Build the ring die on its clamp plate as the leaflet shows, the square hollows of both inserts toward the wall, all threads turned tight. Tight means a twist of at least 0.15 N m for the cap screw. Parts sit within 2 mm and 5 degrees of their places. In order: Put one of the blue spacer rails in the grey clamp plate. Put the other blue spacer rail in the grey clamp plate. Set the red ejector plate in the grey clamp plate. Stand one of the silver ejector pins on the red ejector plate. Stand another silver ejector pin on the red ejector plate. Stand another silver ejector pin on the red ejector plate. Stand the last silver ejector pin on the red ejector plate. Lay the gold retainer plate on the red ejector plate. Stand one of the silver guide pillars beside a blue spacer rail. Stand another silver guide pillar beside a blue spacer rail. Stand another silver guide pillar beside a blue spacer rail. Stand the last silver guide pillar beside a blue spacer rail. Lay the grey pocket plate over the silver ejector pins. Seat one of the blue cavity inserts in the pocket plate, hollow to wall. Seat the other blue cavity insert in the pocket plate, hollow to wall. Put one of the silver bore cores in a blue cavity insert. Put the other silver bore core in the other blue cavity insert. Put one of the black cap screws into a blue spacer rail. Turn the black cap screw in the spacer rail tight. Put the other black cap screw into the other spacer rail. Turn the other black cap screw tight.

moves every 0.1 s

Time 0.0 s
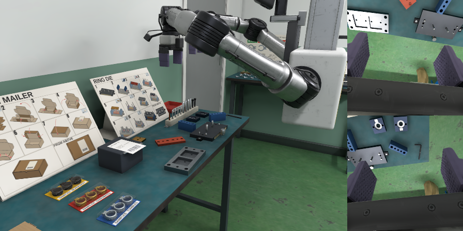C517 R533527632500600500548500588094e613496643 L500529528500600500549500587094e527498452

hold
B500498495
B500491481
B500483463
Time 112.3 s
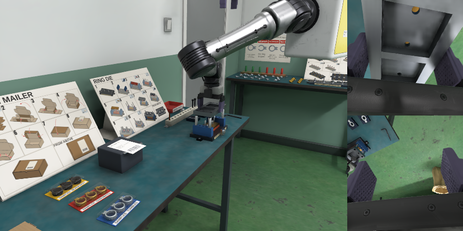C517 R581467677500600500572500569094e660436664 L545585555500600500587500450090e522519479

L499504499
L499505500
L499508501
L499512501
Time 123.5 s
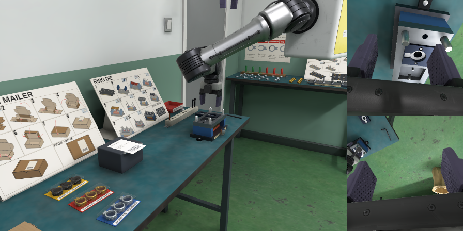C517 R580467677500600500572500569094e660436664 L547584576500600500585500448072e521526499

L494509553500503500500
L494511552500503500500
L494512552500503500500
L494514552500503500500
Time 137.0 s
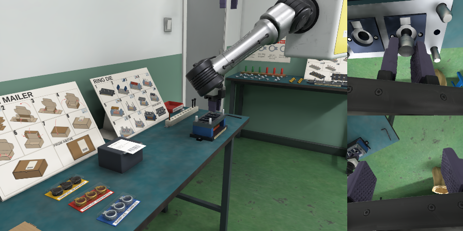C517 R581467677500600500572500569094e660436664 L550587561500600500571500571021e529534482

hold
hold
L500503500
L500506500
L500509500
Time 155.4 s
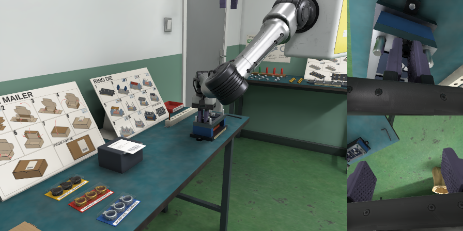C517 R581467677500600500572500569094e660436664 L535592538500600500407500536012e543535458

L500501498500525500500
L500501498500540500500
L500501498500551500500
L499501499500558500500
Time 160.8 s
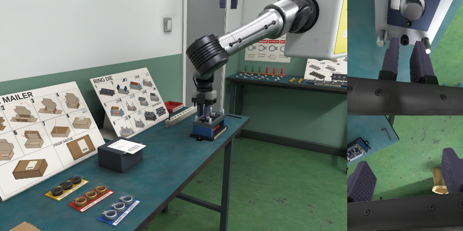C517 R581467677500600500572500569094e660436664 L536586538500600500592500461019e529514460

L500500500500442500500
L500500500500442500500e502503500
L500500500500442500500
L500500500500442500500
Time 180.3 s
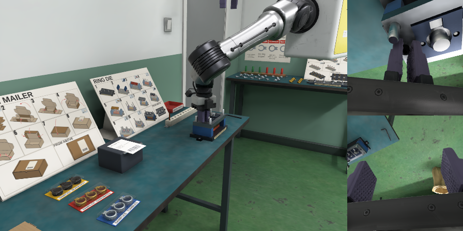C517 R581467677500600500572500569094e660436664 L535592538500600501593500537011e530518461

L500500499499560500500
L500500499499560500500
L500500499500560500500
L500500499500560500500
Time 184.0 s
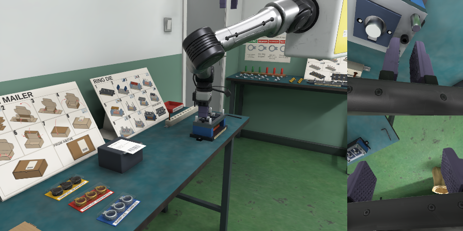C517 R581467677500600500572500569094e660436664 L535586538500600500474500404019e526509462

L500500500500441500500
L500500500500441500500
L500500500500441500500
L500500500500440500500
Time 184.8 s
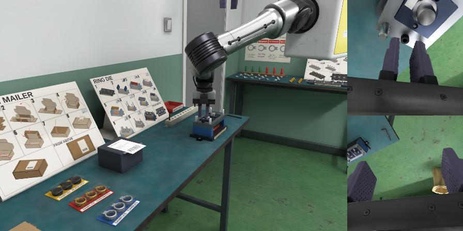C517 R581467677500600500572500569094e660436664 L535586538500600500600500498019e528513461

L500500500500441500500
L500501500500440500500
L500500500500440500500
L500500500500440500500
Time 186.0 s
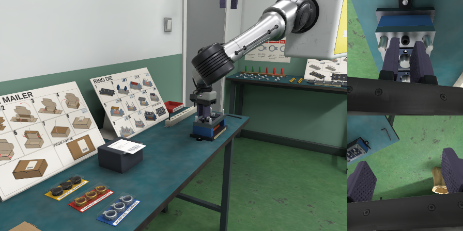C517 R581467677500600500572500569094e660436664 L535586538500600500420500560019e533521459

L500509500500470501500
L500513500500482501500
L500512500500492500500
L500508500500497500481
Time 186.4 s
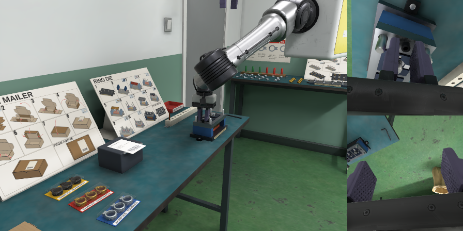C517 R581467677500600500572500569094e660436664 L536591538500600500405500533019e535524459

L499504500500500500500
hold
hold
hold
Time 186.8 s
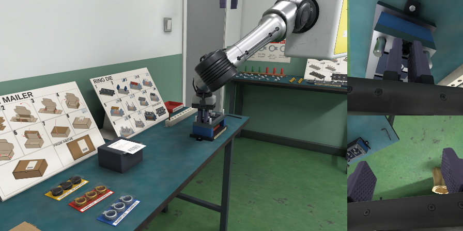C517 R581467677500600500572500569094e660436664 L535592538500600500405500532012e535525459

hold
L500500500500502500500
L500500500500512500500
L500500500500524500500
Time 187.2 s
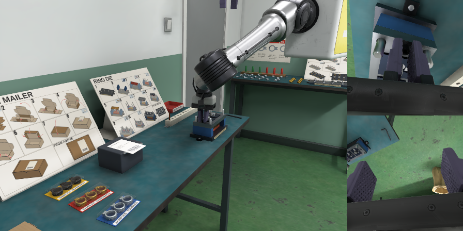C517 R581467677500600500572500569094e660436664 L535592538500600500408500539012e535525459

L500500500500540500500e493491503
L501500500500551500500
L501500500500557500500
L501500500500558500500
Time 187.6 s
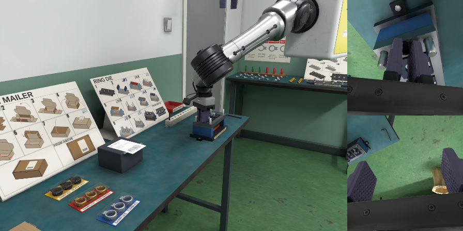C517 R580467677500600500572500569094e660436664 L535592538499600500461500592012e532521460

L501500500500558500500
L501500500500559499500
L501500499500559499500
L501500499500558500500
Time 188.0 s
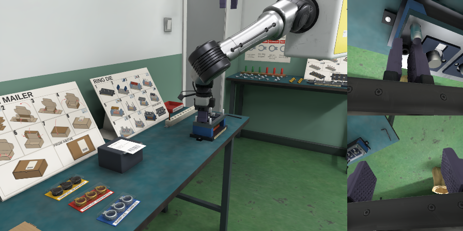C517 R581467677500600500572500569094e660436664 L535592538500600500543500590012e530519461

L501500499500559500500
L501500499499559500500
L501500499499558500500
L501500499499558500500
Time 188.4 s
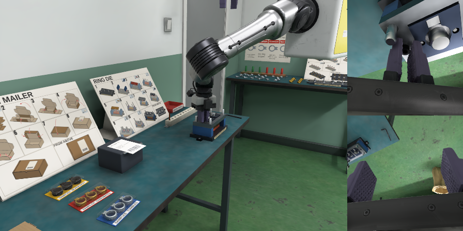C517 R580467677500600500572500569094e660436664 L535592538500600500596500529012e529517462

L501500498500558500500
L500500498500559500500e495491503
L500500498499559500500
L500500498499559500500
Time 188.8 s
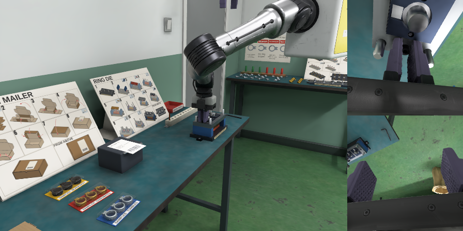C517 R581467677500600500572500569094e660436664 L535592538500600500585500448012e527514463

L500500499499558500500
L500500499500558500500
L499500499500559500500
L499500499500559500500
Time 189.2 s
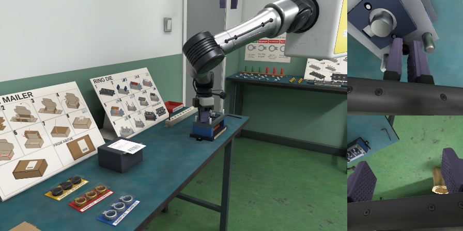C517 R581467677500600500572500569094e660436664 L536592538500600500518500402012e526512464

L499500499500558500500
L499500499500558500500
L499500500500559501500
L499500500500559501500
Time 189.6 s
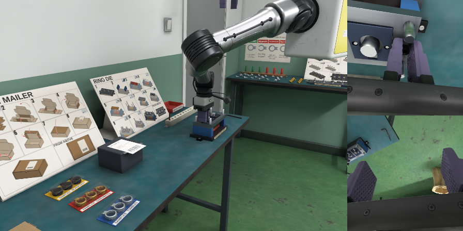C517 R581467677500600500572500569094e660436664 L536592538500600500447500415012e525511465

L499500500500558500500
L499500500500557500500
L500500500500547500500
L500500500500534500500
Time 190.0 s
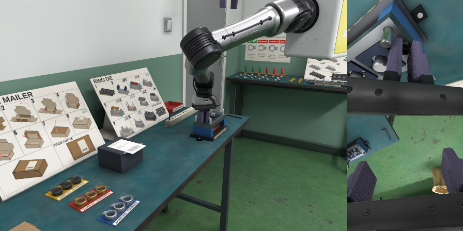C517 R581467677500600500572500569094e660436664 L535592538500600500402500482012e524509466

L500499500500519500500
hold
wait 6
L500498500500500500510
L500498500500500500507
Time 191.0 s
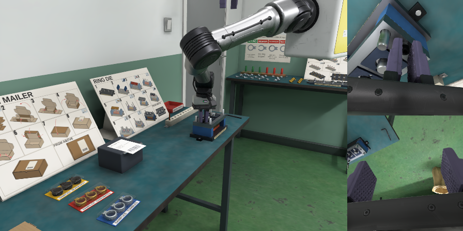C517 R581467677500600500572500569094e660436664 L535592538500600500400500493012e524509466

hold
hold
hold
hold
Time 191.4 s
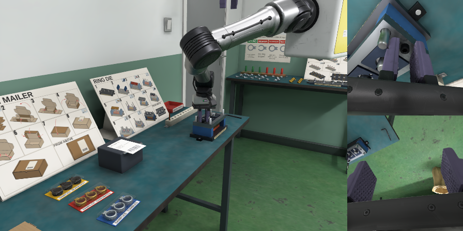C517 R581467677500600500572500569094e660436664 L535592538500600500400500493019e524509466

L500497500500498500500
L500490500500494500500
L500485500500485500500
L500487500500473500500
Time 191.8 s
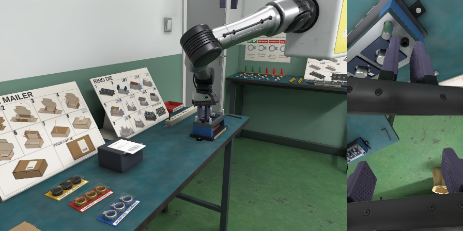C517 R581467677500600500572500569094e660436664 L535587538500600500402500478019e524507465

L500492500500462500500e499496499
L501496500500453500500
L500499500500448500500
L500500500500446500500
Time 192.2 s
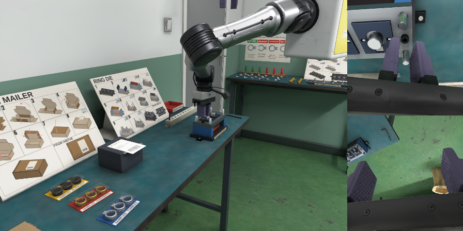C517 R581467677500600500572500569094e660436664 L535586538500600500431500428019e524507464

L500501500500446500500
L500500500500446500500
L500500500500447500500
L500500500500446500500
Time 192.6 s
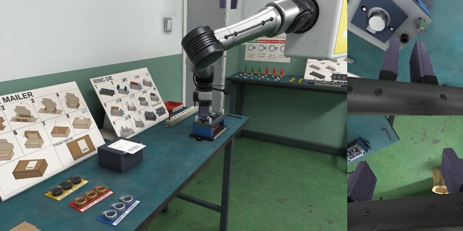C517 R581467677500600500572500569094e660436664 L535586538500600500510500401019e525508463

L500501500500449500500
L500503500500456500500
L500507500500467500500
L500512500500478500500
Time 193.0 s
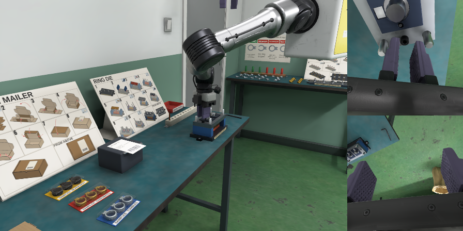C517 R581467677500600500572500569094e660436664 L535588538500600500562500422019e526510463

L500513500500488500500
L500510500
L500506500500500500481
hold
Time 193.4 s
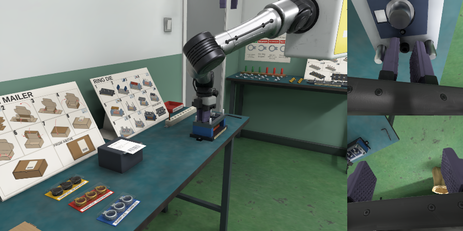C517 R581467677500600500572500569094e660436664 L535592538500600500568500426019e526513463

hold
hold
hold
hold
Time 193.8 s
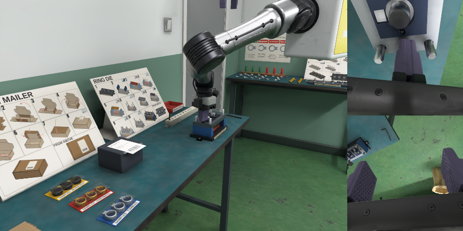C517 R581467677500600500572500569094e660436664 L535592538500600500567500426000e526513463

L500501500500505500500
L500500500500515500500
L500500500500529500500
L500500501500541500500
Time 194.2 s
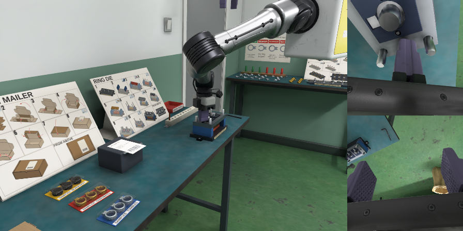C517 R581467677500600500572500569094e660436664 L535592538500600500550500413000e526512464

L500500500500549500500
L500500500500552500500e496494504
L500500500500552500500
L500501500500552500500
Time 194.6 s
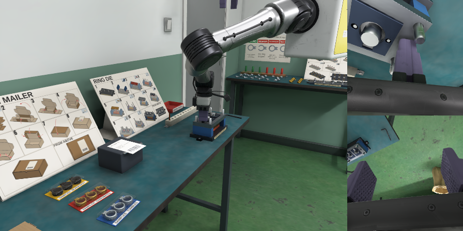C517 R581467677500600500572500569094e660436664 L535592538500600500472500404000e524510465

L500501500500552500500
L500501500500552500500
L500500500500552500500
L500500499500552500500
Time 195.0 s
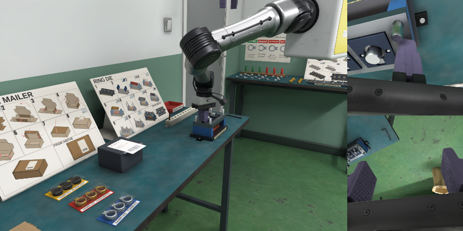C517 R581467677500600500572500569094e660436664 L535592538500600500419500441000e524509466

L500500499500546500500
L500500500500536500500
L500500500500523500500
L500500500500511500500
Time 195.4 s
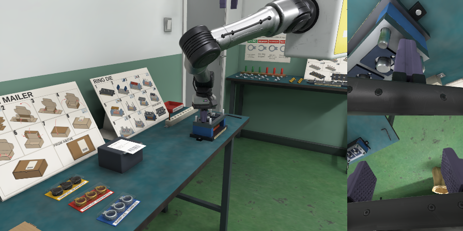C517 R581467677500600500572500569094e660436664 L535592538500600500400500492000e523508466

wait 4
L500501500
hold
hold
L500501500500500500519
hold
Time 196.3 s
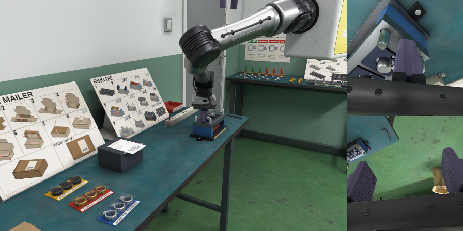C517 R581467677500600500572500569094e660436664 L535592538500600500400500493000e523508466

hold
hold
hold
hold
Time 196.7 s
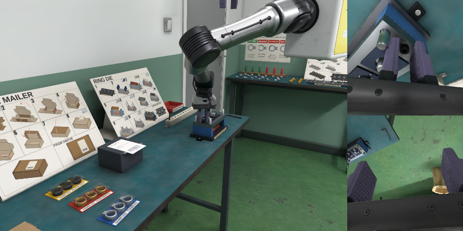C517 R581467677500600500572500569094e660436664 L535592538500600500400500493019e523508466

L501497500500498500500
L500489500500494500500
L500485500500484500500
L500487501500473500500
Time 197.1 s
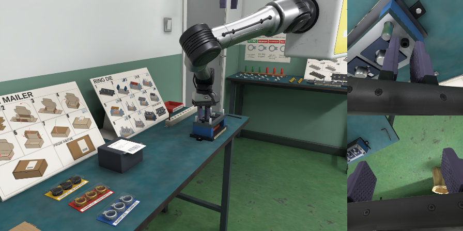C517 R581467677500600500572500569094e660436664 L535588538500600500402500482019e523507465

L500492501500462500500
L500496500500453500500
L500499500500448500500
L500500499500447500500e500499500
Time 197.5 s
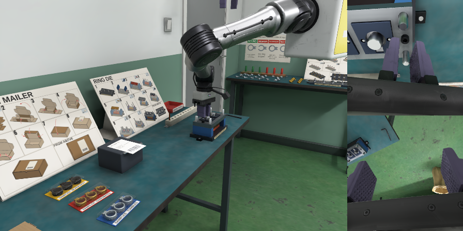C517 R581467677500600500572500569094e660436664 L536586538500600500438500421019e524507464

L500500500500446500500
L499500500500446500500
L500501500500446500500
L500500500500446500500
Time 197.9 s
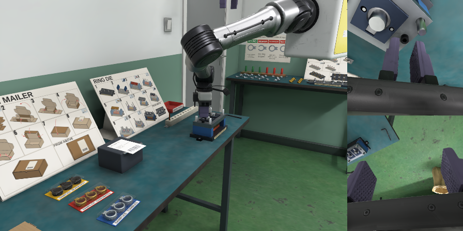C517 R581467677500600500572500569094e660436664 L535586538500600500511500401019e524507464

L500501500500450500500
L500503500500456500500
L500507500500467500500
L500513500500478500500
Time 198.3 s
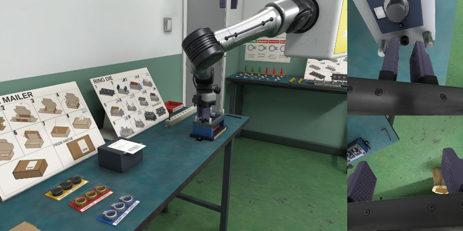C517 R581467677500600500572500569094e660436664 L535588538500600500562500422019e525509463

L500515500500489500500
L500511500500496500500
L500506500500499500481
hold
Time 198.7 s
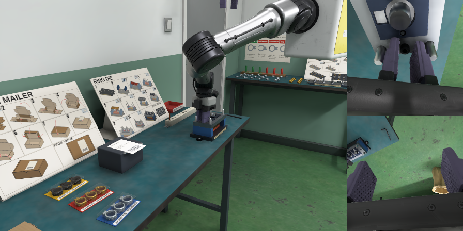C517 R581467677500600500572500569094e660436664 L535592538500600500568500426019e526512464

hold
hold
hold
hold
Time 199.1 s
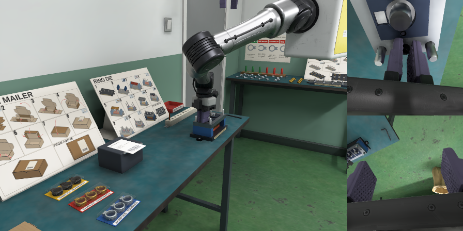C517 R581467677500600500572500569094e660436664 L535592538500600500568500426011e526512464

L501500500500506500500
L501500500500516500500
L501500500500529500500
L501500500500541500500
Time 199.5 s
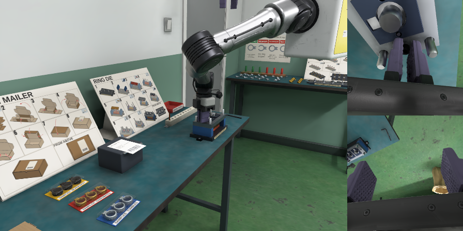C517 R580467677500600500572500569094e660436664 L535592538500600500544500410011e525512464

L501500500500549500500
L500500499500552500500
L500500499500553500500
L500500499500553500500
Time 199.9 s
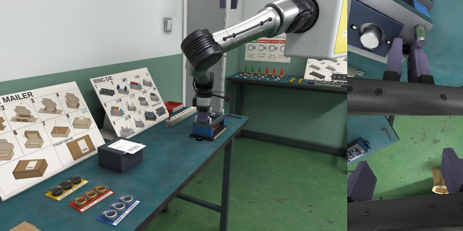C517 R581467677500600500572500569094e660436664 L535592538500600500481500402012e524510465

L500500499500553500500
L500500500500552500500
L499500500500552500500e496494504
L500500500500553500500
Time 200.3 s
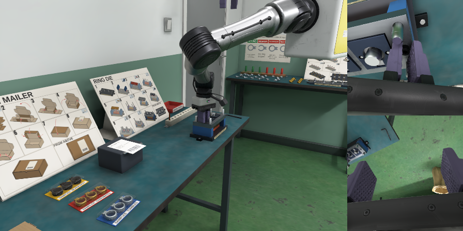C517 R581467677500600500572500569094e660436664 L535592538500600500414500449012e523509466

L500500500500547500500
L500500499500537500500
L500500500500524500500
hold
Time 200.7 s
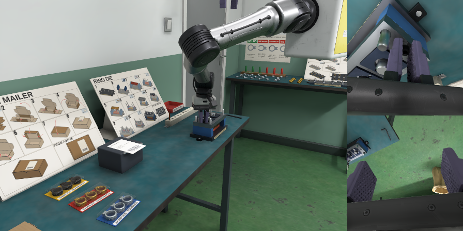C517 R581467677500600500572500569094e660436664 L535592538500600500400500491011e523508467

hold
L500500500500500500500
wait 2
L500500500500499500510
L500500500500499500508
hold
L500500500500500500500
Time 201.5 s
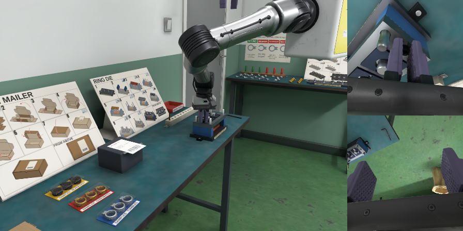C517 R581467677500600500572500569094e660436664 L535592538500600500400500493013e523508467

hold
hold
L500497500
L500491500
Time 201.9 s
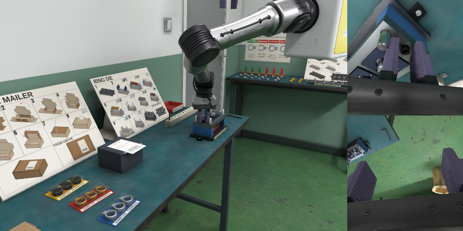C517 R581467677500600500572500569094e660436664 L535592538500600500400500493019e523507467

L500482505500497500500
L500475512500492500500
L499477526500482500508
L499486541500472500500
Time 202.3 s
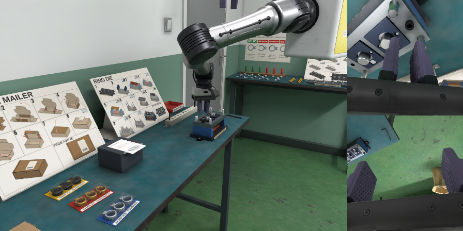C517 R581467677500600500572500569094e660436664 L535583543500600500402500480019e521506469

L499495552500465500500
L500500556500462500500
L499502556500461500500
L499502555500461500500
